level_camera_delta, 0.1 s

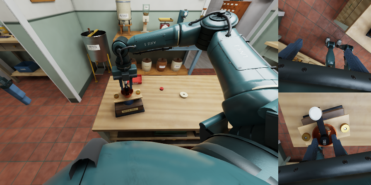R -68 340 372, -1 100 0, 98 0 21, 36. L -421 233 167, 0 100 0, 92 0 39, 110. Base. Head -23 46. Camera 532, 0 72 70, 100 0 0

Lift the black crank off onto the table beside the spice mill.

R500503500500500500500 L500500500 B500500500 E500500
